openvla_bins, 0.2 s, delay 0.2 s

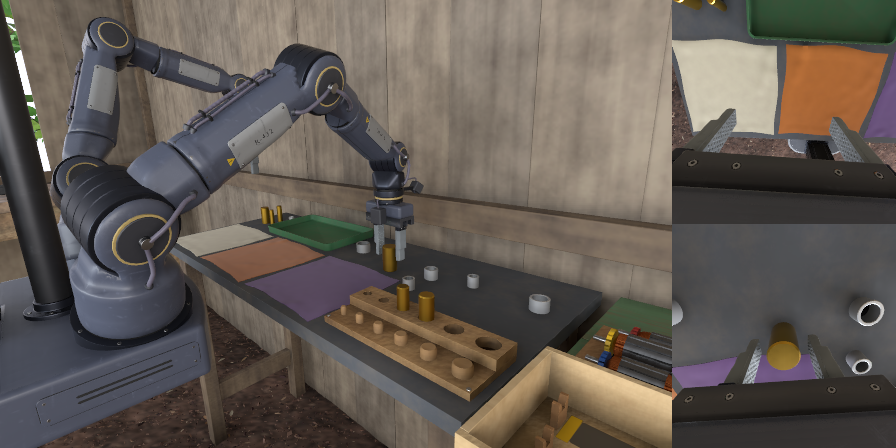R 128 66 932, 6 96 26, 61 17 -77, 55. L -264 -163 1148, 6 96 26, 62 17 -77, 110. Base. Camera 359, -6 -96 -26

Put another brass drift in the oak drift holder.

128 128 128 128 128 128 126 128 128 128 128 128 128 255 128 128 128
